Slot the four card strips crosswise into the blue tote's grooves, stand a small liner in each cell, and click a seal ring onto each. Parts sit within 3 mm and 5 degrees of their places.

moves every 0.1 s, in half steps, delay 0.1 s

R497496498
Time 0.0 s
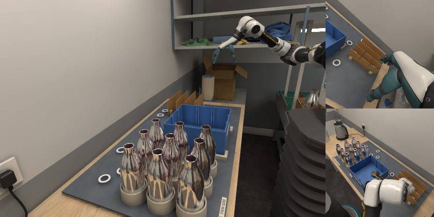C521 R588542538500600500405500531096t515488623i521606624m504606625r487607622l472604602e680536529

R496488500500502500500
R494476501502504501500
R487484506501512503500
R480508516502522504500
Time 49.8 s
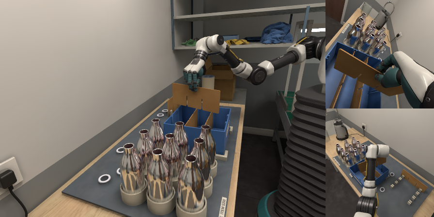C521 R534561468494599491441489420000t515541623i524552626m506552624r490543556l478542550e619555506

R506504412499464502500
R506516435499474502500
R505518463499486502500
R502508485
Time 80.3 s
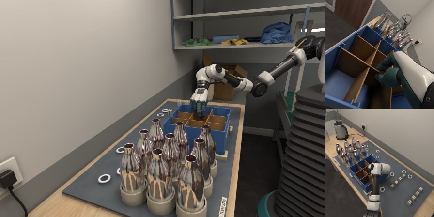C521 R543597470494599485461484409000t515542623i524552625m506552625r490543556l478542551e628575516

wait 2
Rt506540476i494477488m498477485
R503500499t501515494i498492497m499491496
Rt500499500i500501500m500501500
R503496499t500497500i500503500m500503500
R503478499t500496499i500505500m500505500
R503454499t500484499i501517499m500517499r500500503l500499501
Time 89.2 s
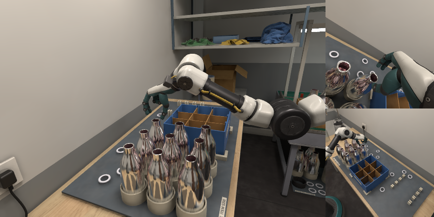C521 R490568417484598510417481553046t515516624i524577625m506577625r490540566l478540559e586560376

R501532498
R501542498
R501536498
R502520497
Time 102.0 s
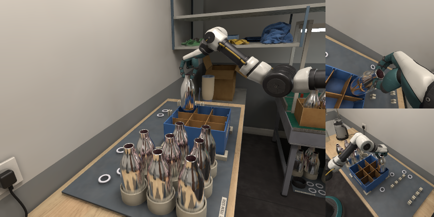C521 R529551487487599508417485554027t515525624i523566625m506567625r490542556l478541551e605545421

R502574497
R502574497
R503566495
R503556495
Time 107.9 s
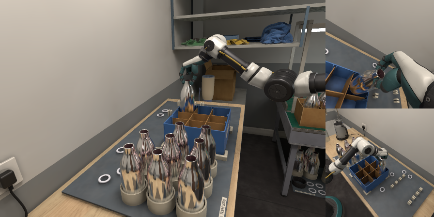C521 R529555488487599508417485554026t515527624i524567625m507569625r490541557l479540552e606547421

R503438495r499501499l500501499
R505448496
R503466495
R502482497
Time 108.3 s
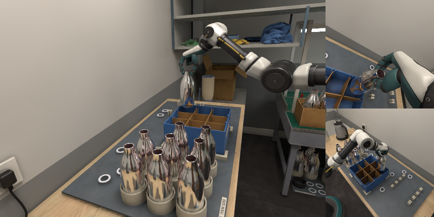C521 R529544488487599508417485554026t515527624i524567625m507569625r490542556l478541551e602539420

hold
R504494498
hold
hold
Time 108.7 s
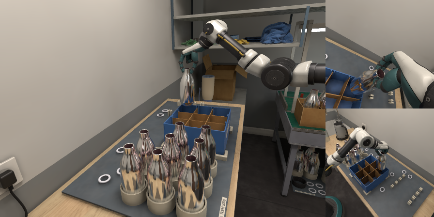C521 R529543488487599508417485554026t515527624i524567625m507569625r490542556l478542551e602537419

R503510495
R504528493
R504548493503500499500
R505558496
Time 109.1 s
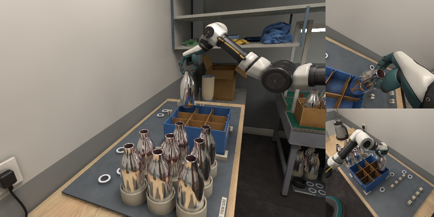C521 R529546487487599508417485554026t515527624i524567625m507569625r490542556l478542551e602540420

R503566495
R505570496
R505572496
R504572498
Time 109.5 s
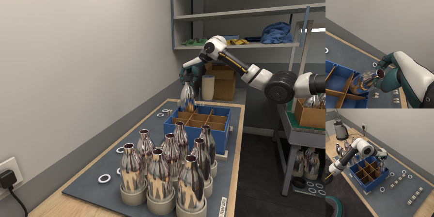C521 R529560487488599509417485554026t515527624i524567625m507569625r490542556l478542551e607550421

R502566497
R502556497
R503540495
R503524495
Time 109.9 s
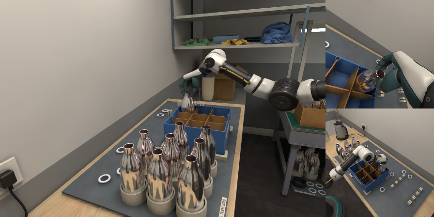C521 R529573487488599509417485554026t515527624i524567625m507569625r490542556l478542551e612558422

R502508497
hold
hold
hold
Rt501509498i499496499m500495498
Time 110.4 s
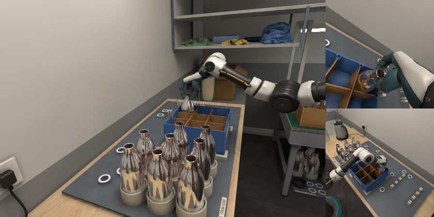C521 R529576487488599509417485554026t515527624i524567625m507569625r490542556l478542551e613559421

Rt500499500i500499500m500499500
Rt500498500i500502500m500502500
Rt500497500i500504500m500504500
Rt500494500i500508500m500507500r500499502l500499501
Rt500494500r501497503l500499504
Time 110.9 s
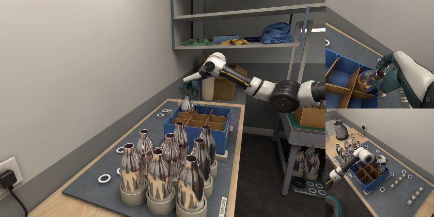C521 R529576487488599509417485554033t515523624i524570625m507572625r490542556l478542551e613559421

Rm500503500r500499506l500499503
Rr500500504l501499505
Rr500499503
Rr500500502l501499504
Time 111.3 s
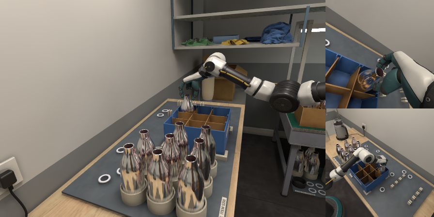C521 R529576487488599509417485554043t515518624i524576625m507576625r490540562l478540556e613559421

Rr500500502
Rr500500502
Rr500500502
hold
Rr500501501
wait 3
R504476498t500499500i500501500m500501500
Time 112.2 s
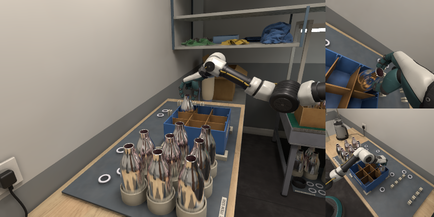C521 R529576487488599509417485554043t515518624i524576625m507576625r490540566l479539559e613559421

R502456494
R494440480500498500500
R484444459500496500500t500499500
R467456429500492500500
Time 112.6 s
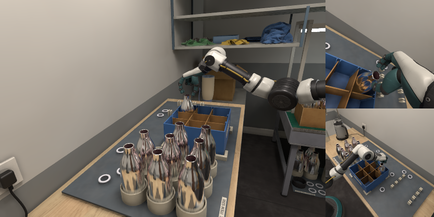C521 R528568485488599509417485553045t515517624i524577625m507577625r490540566l479539559e611557421

R454470404498490499500
R445480389498488499500
R443486388498488499500
R445490389500488500500
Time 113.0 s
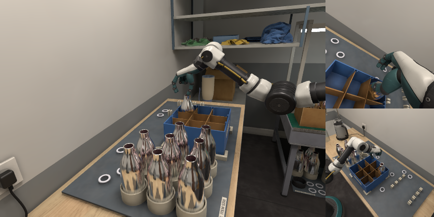C521 R519563468488599508413485548045t515517624i524577625m507577625r490540566l479539559e604558414

R447492390498488499500
R445492389498488499500
R445492389498488499500
R445494389500488500500
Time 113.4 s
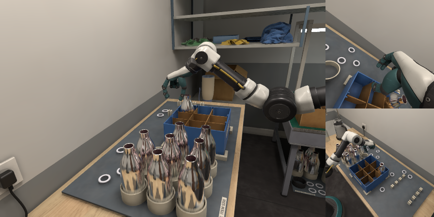C521 R507563447488599506410486541045t515517624i524577625m507577625r490540566l479539559e596559403

R445496389501488498500
R445496389500488500500
R445496389498488499500
R445498389498488499500
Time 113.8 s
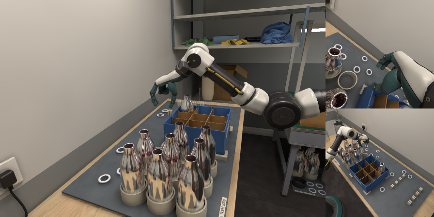C521 R496563425488599505407487533045t515517624i524577625m507577625r490540566l479539559e588558389

R445500389500488500500
R445506389500488500500
R449512397500488500500
R462520421500490500500
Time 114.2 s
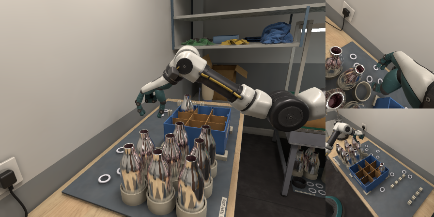C521 R485564404488599503404488526045t515517624i524577625m507577625r490540566l479539559e583553376

R477526450
R492520476
hold
hold
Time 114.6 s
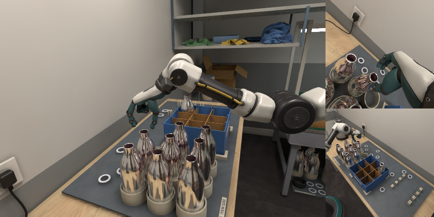C521 R481568395489599503403488523045t515517624i524577625m507577625r490540566l479539559e581551369

hold
hold
R502514497500498500500
R501532498
R503542499
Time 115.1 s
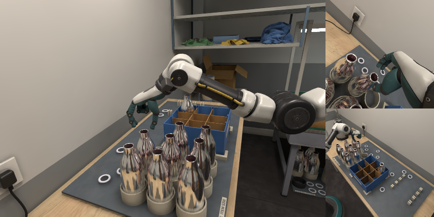C521 R481569395488599503403488522045t515517624i524577625m507577625r490540566l479539559e582552369

R501536498
R501522498
hold
hold
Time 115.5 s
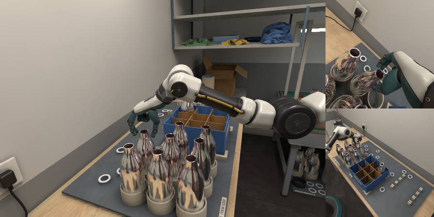C521 R480577396488599503403488522045t515517624i524577625m507577625r490540566l479539559e583556369

hold
R504496498
Rt500505500i500495500m500495500
hold
Rt500505500m500495500
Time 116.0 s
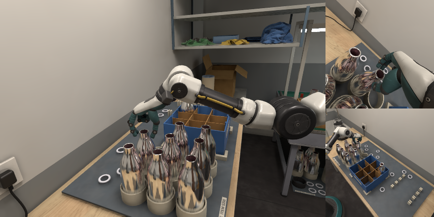C521 R480577396488599503403488522040t515519624i524574625m507575625r490540566l479539559e583556369

Rt500504500i500496500m500495500
Rt500504500i500496500m500495500
Rt500504500i500496500m500495500
Rt500501500i500496500m500499500
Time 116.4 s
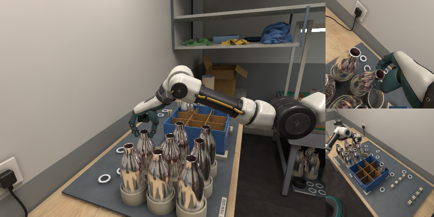C521 R480577396488599503403488522030t515523625i524569625m507569626r490540566l479539559e583556369

Rt500499500i500496501
Ri500496500
Rt500505499i499499499m500497499
Rt501512497i499498498m499495498r500500498l500500498
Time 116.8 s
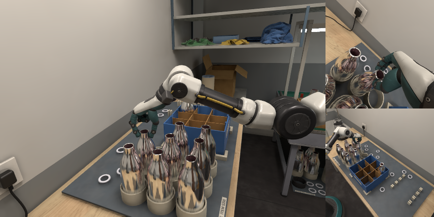C521 R480577396488599503403488522030t515522625i524565626m507568625r490540566l479539559e583556369

Rt501511498i499498499r500500497
R502492497t501511498i500496499m500495498r500500497l501500497
R502478497t501512498i499495499m500494498r500500497
R502460497t501513497i499494499m500493498r500500497l501501498
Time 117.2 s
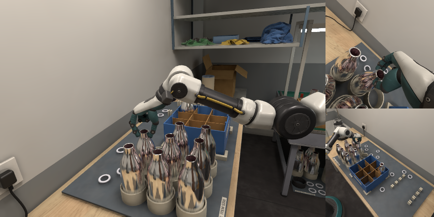C521 R480577395489599503403488522027t515525624i524566625m506568625r490540563l479539557e583556369

R504438498r500500497l500500498
R506424499t500513497r500500497l500500498
R509420508t500515496i499493498m500492497l500500498
R517422525t501517496i499492498m500491497r500501497l500501498
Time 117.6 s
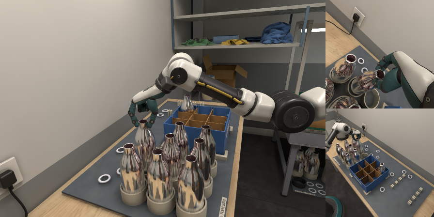C521 R481566396488599503403488522026t515525624i523566625m506568625r490540559l479539554e581551369

R532428551t501518495m500490497l500501498
R546434577
R555440592r499501499l500501499
R558446599498500499500
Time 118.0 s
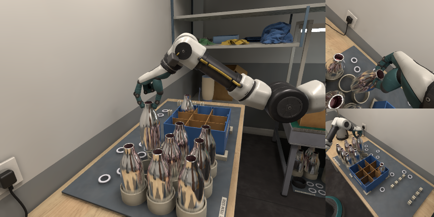C521 R487553407488599503403488522026t515525624i523565625m507567625r490541557l479541552e581547375

R560454600
R560458600r500502499
R562462601501500498500
R560464602
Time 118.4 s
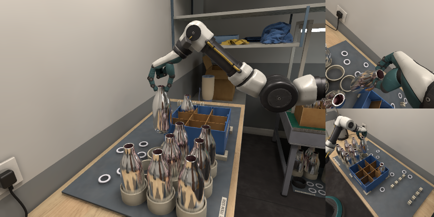C521 R498545427489599502403489522026t515525624i523566625m507568625r490543556l478541551e584545389

R560470602
R560474602
R560480602
R558482599
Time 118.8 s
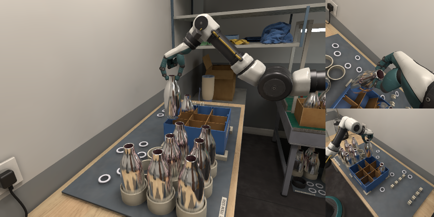C521 R509540448489599502403489522026t515525624i523566625m507568625r490543556l478541551e589541402

R553492588500502500500
R545500574
R535508553
R525508535
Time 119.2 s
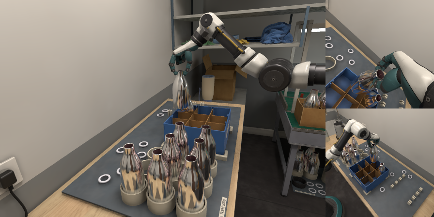C521 R518540465490599502403489523026t515525624i523566625m507568625r490543556l478541551e595536412

R515510517
R507506507
hold
hold
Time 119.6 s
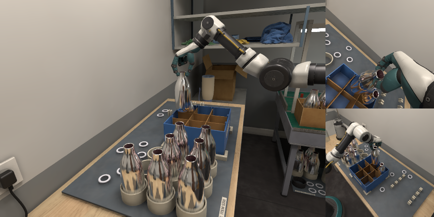C521 R520542469490599502403489523026t515525624i523566625m507568625r490543556l478541551e598537415

hold
R504510498
R504528498
R501548498
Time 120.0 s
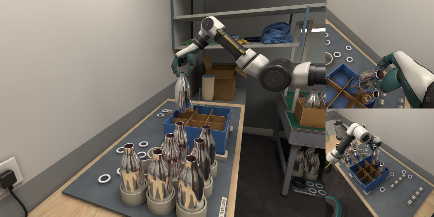C521 R520544469490599502403489523026t515525624i523566625m507568625r490543556l478541551e598537416

R501556498
R502566497
R503570495
R503574495
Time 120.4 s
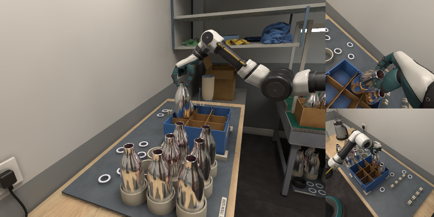C521 R520556469490599502403489523026t515525624i523566625m507568625r490543556l478541551e601546417

R504572498
R504566498
R502556497
R503540495
